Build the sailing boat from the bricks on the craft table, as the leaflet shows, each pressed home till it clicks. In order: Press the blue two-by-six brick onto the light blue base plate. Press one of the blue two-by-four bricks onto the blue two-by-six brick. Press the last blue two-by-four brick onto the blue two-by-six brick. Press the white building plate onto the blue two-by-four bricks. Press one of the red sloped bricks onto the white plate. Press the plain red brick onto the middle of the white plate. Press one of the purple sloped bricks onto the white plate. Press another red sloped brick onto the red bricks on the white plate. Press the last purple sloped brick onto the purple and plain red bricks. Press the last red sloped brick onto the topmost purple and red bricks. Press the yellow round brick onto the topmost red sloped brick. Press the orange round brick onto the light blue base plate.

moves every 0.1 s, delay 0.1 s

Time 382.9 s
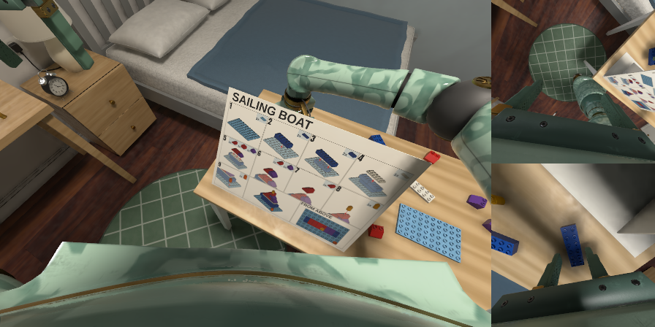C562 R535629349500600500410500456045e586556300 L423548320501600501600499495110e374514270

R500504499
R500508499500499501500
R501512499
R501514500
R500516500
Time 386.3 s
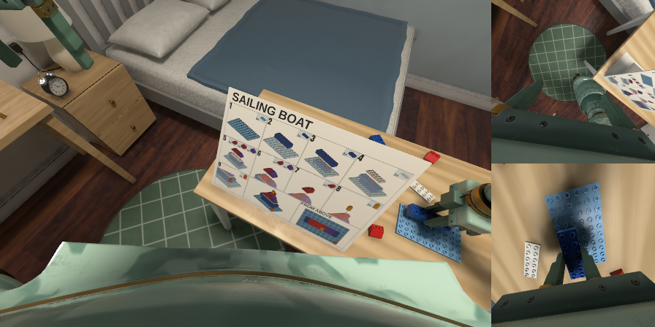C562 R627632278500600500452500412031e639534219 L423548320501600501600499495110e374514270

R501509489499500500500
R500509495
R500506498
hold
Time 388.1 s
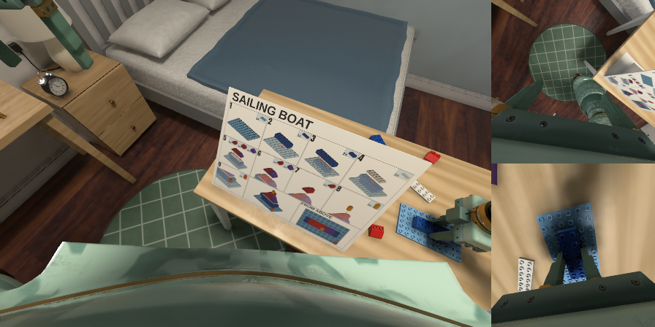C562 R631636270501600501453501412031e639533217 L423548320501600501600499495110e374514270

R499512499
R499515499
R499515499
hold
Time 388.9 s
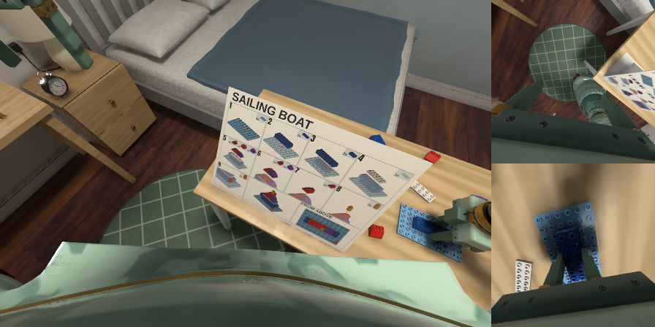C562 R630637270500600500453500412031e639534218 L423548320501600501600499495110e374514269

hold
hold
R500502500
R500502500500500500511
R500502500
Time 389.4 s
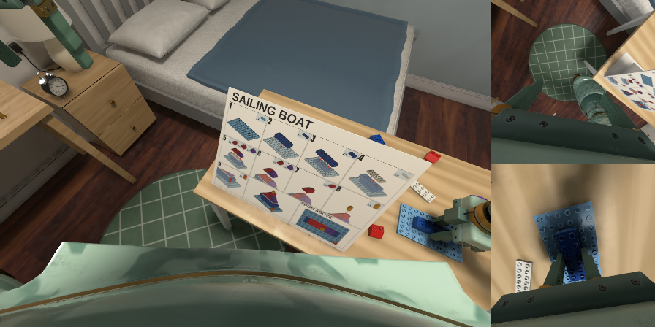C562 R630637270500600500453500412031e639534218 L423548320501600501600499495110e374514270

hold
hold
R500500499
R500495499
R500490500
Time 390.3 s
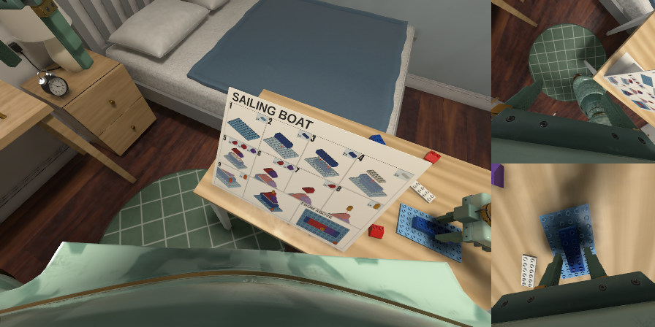C562 R631631270500600500453500412042e638531215 L423548320501600501600499495110e374514270

hold
R500502500500500500460
R500501499500500500460
R500501499500500500468
hold
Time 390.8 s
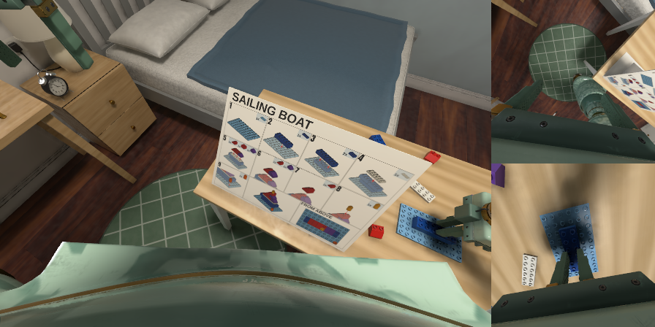C562 R631631270500600500453500412001e638531214 L423548320501600501600499495110e374514270

R500502500
R500505500
R500508500
R500510500
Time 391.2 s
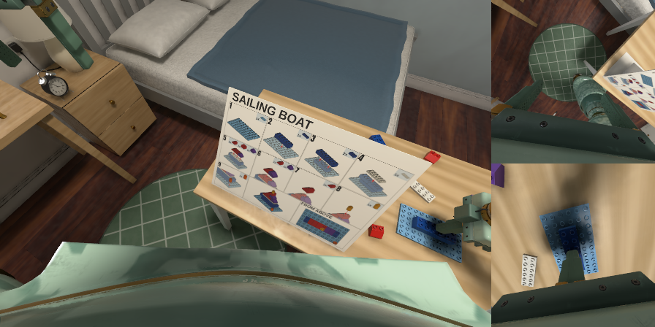C562 R631632270500600500453500412000e638531215 L423548320501600501600499495110e374514270

R500510500
R500512500
R500514499
hold
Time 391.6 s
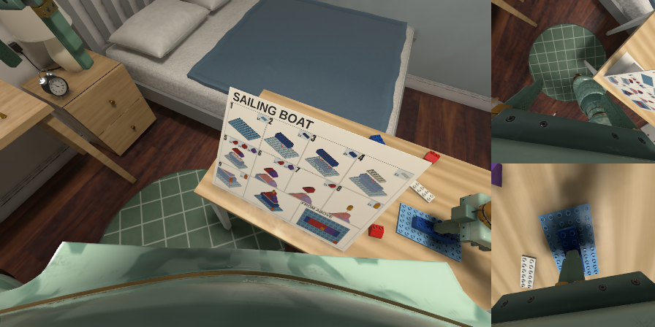C562 R631633270501600500453501412000e639532216 L423548320501600501600499495110e375514270

R500511500
R500505500
R500498500
R500496500e499498493
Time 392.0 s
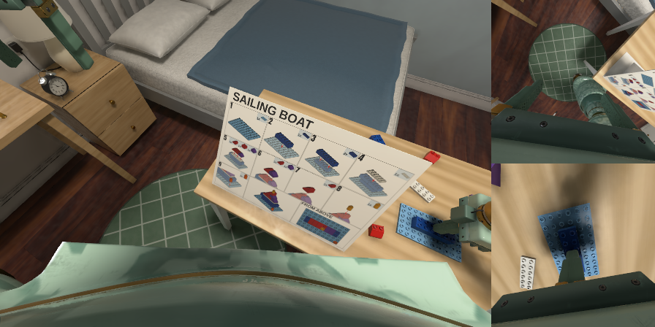C562 R631633270500600500453501412000e639532216 L423548320501600501600499495110e374514270

R499495499e499498492
Re499498496
hold
hold
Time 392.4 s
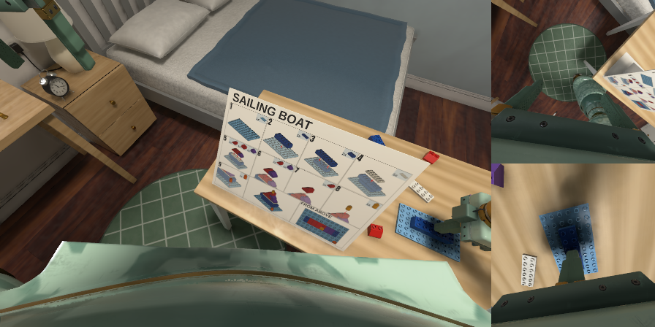C562 R631632270500600500453500412000e638532215 L423549321501600501600499495110e374515270

hold
R495500508500500500540
R489499519500500500540
R480498533500499500540
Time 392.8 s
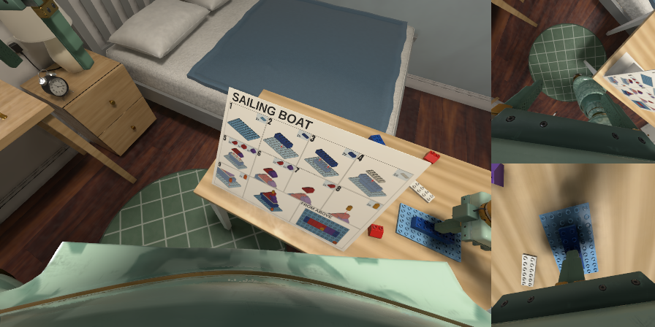C562 R630631272500600500453500412005e638532216 L423548320501600501600499495110e374514270

R473497544500497500500
R469496550500495500500
R468496552500494500500
R468496553501493500500
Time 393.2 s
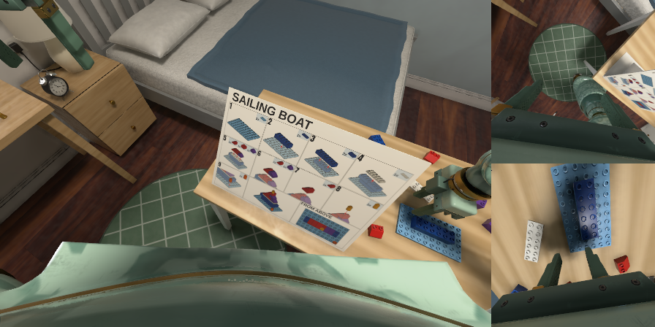C562 R619630289500600500457500410045e639539230 L423548320501600501600499495110e374514270

R468496554501493500500
R467497553500494500500e486511552
R467498553500494500500
R468497554501493500500
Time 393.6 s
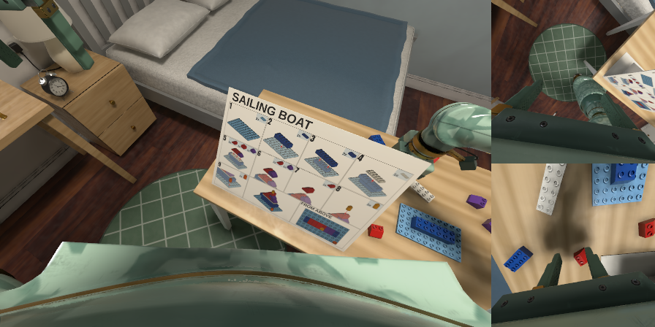C562 R604627313500600500466499406045e635547253 L423548320501600501600500495110e374514270

R467498553501493500500
R467500553501494500500
R468502553501495500500
R470505549501496500500
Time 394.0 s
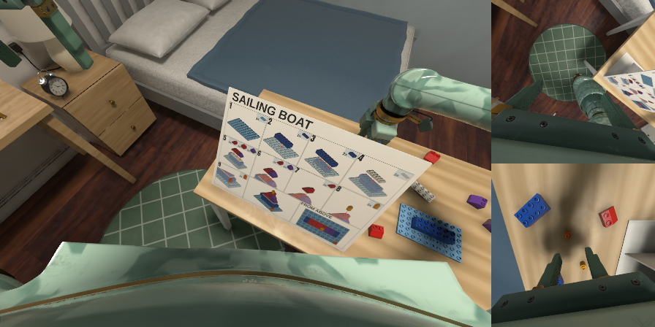C562 R589626336500600500476499403045e622551275 L423548320501600501600500495110e374514270

R473509543501497500500
R483512529
R492513514
R498511505
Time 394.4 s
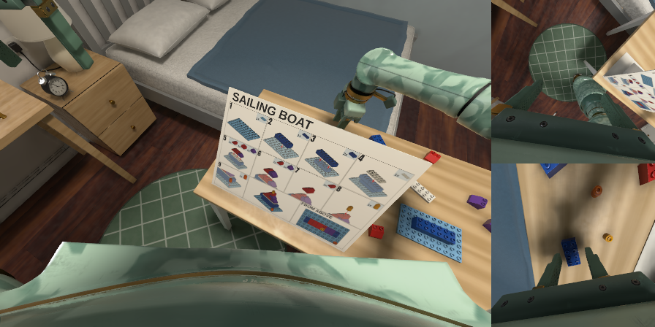C562 R578629354499600499480499402045e606555290 L423548320501600501600499495110e374514269

R501507501
R501504500
hold
hold
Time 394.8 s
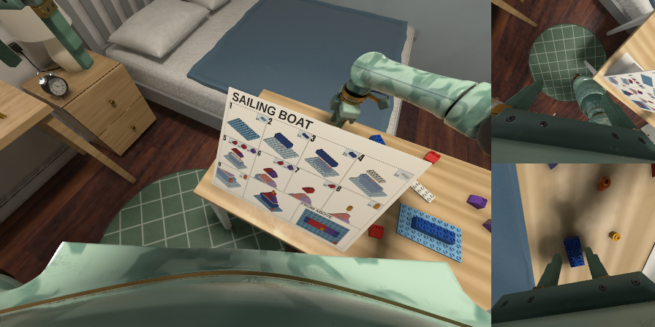C562 R577632356500600500480500402045e603557291 L423548320501600501600499495110e374514270

hold
R500507499
R500513498
R500516499
R500515500
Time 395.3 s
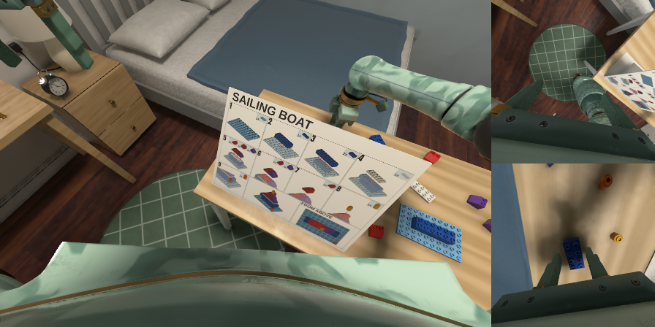C562 R577634355500600500480500402045e603559291 L423548320501600501600499495110e374514270

R500511500e497499502
R499506500500500500460
R500503500500500500460
R501502499500500500462
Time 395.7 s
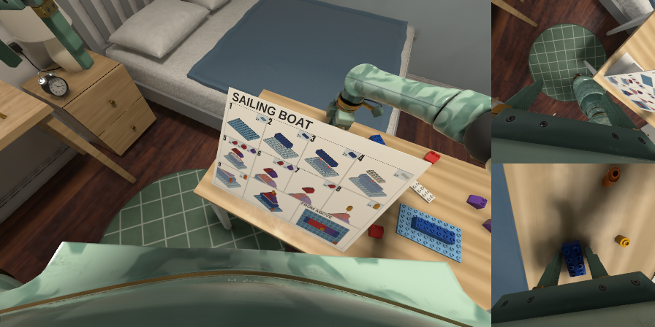C562 R577639356500600500480500402038e601560292 L423548320501600501600499495110e374514270

hold
R501500499
R501493498
R503483494
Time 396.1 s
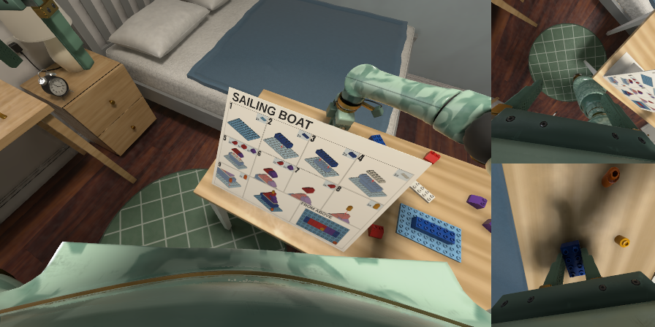C562 R577639355500600500480500402031e601560291 L423548320501600501600499495110e374514270

R512478480500501500500
R521477464500503500500
R527483452499504500500
R531489447499505500500
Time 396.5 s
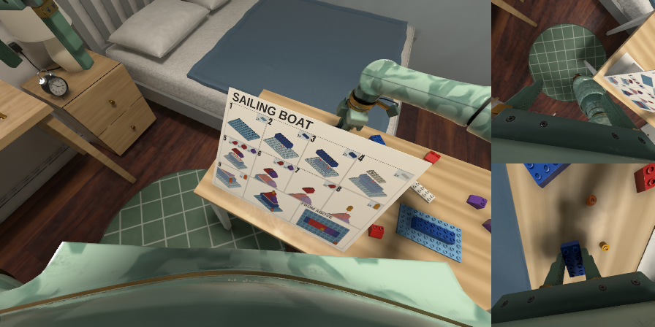C562 R582630347500600501478501402031e613554284 L423548320501600501600499495110e374514270

R531494445499506501500
R531497445499507501500
R532498444499507500500
R532500444499507500500
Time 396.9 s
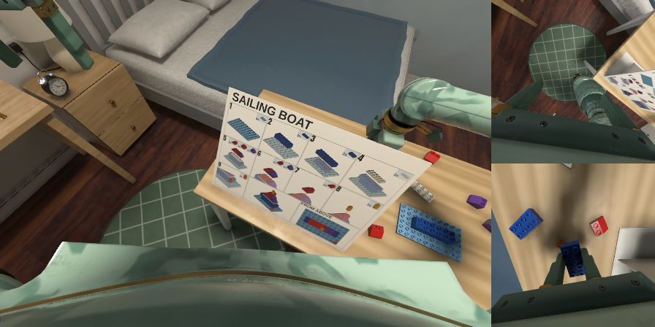C562 R596626324500600501470501405031e630549264 L423548320501600501600499495110e374514270

R531501445499507500500
R531502445499506500500
R531504445499506500500
R531505446500506500500
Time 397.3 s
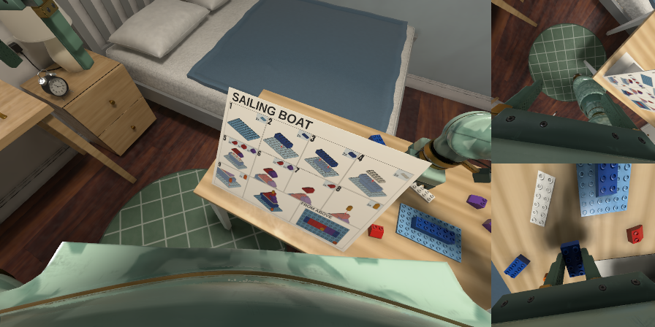C562 R610626300500600501460501408031e638542240 L423548320501600501600499495110e374514270

R529507449500504500500
R526508455499503500500e498484458
R518509469e497491473
R510509483
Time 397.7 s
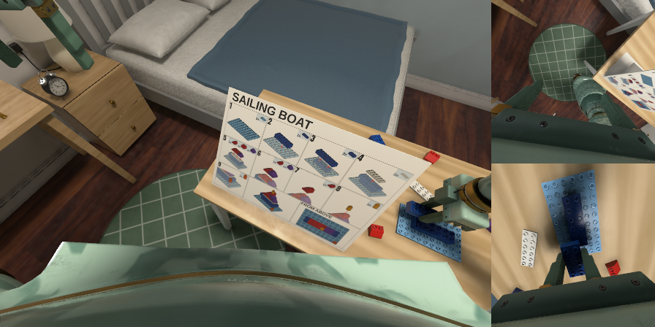C562 R623629278500600500454500411031e639534220 L423548320501600501600499495110e374514270

R505509492500500500500
R502509497
R500506499
hold
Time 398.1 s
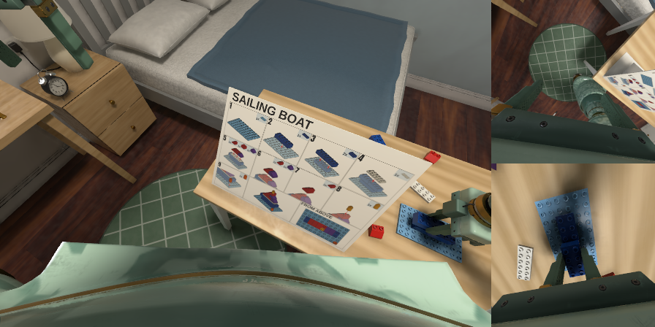C562 R626632273500600500454500411031e639533217 L423548320501600501600499495110e374514270

R500504500
hold
hold
R500502500
R500500500499501501500
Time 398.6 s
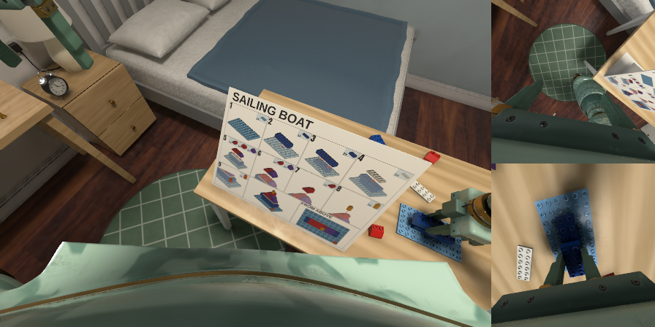C562 R626632273500600500454500411031e639533217 L423548320501600501600499495110e374514270

R500500500497501504500
R500499501496500507500
R500500501498500506500
R499502500
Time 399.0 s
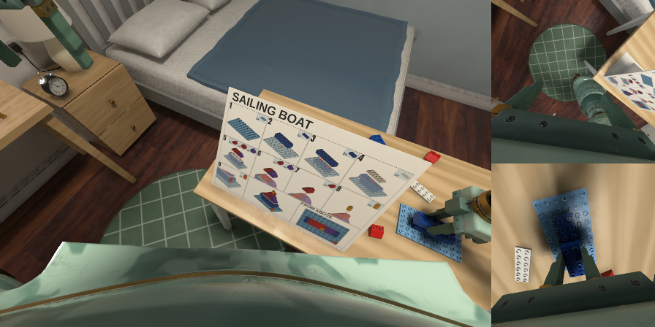C562 R626631273493600496453493412031e639534218 L423548320501600501600499495110e374514270

R498502499500500499500
R497502499501500498500
R498503499502500496500
R499504499503500494500
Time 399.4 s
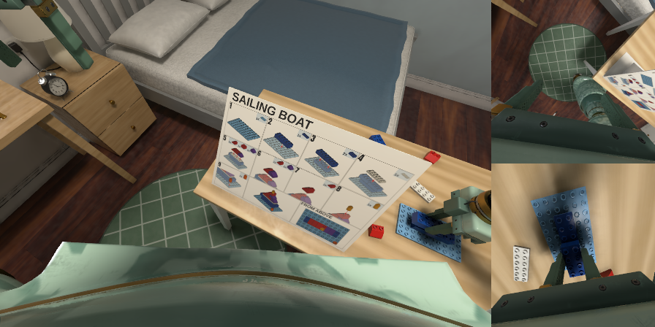C562 R625632273494600497453494412031e639534218 L423548320501600501600499495110e374514270

R500505500502500496500
R500508500501500498500
R500511500
R500512500
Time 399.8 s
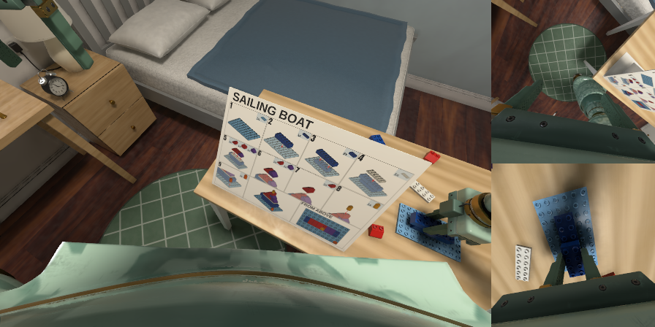C562 R625633273501600500453501412031e639534218 L423548320501600501600499495110e374514270

R500507500
R500503500
R500502500
hold
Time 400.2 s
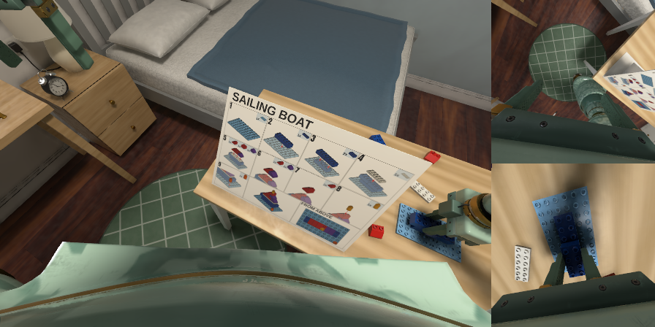C562 R625633273501600500453500412031e639534218 L423548320501600501600499495110e374514270

hold
hold
R500502499500500501511
hold
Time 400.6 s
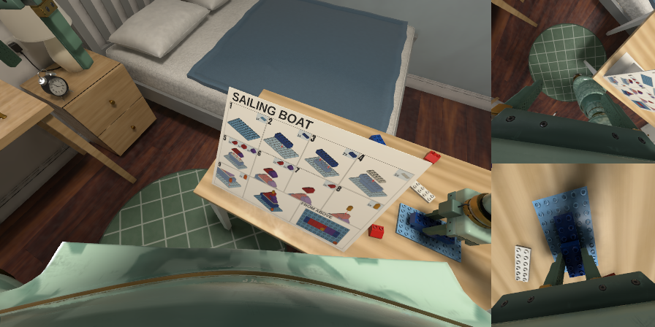C562 R625633273500600500453500412031e639534218 L423548320501600501600499495110e374514270

hold
R500501500
R500499500
R500491501
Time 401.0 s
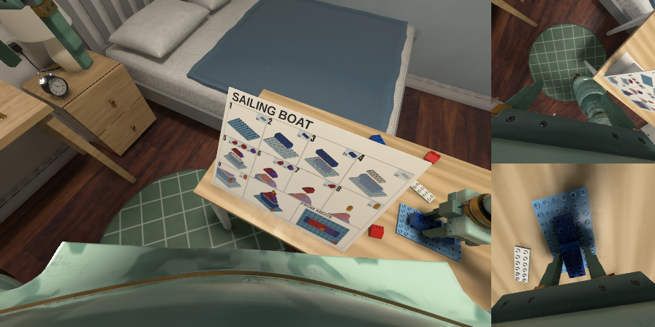C562 R625633273500600500453500412042e639534218 L423548320501600501600499495110e374514270

R500481502500501500500
R499467509500505499500
R498459520500509499503
R496468537499516500500
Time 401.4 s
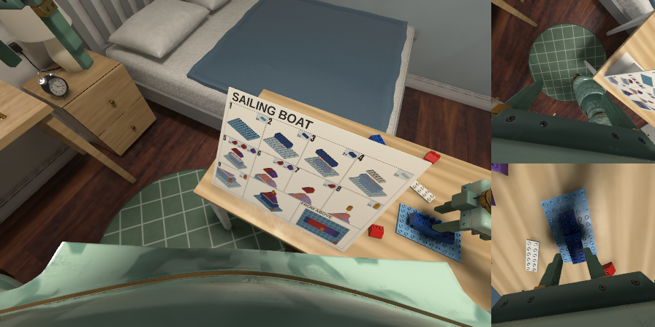C562 R624622276500600501448501414042e638531215 L423548320501600501600499495110e374514270

R494482552499522500500
R494496561500525500500
R493505563501525500500
R493511562501525500500e493521558
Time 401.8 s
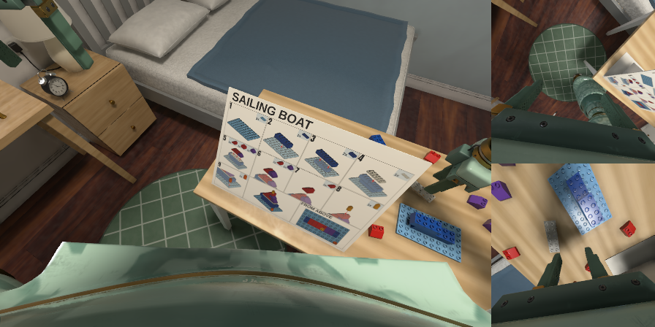C562 R622614295500600500426500432045e640537229 L423548320501600501600499495110e374514270

R493515562500526499500e488517558
R494518562500526499500e482516559
R494521560501524499500
R494523555501519499500
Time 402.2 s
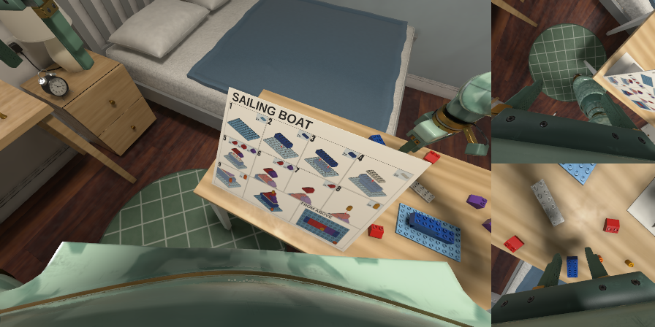C562 R619620323499600499406499465045e634546255 L423548320501600501600499495110e374514270

R494524547501513499500
R496521533
R499516518501502499500
R501510507
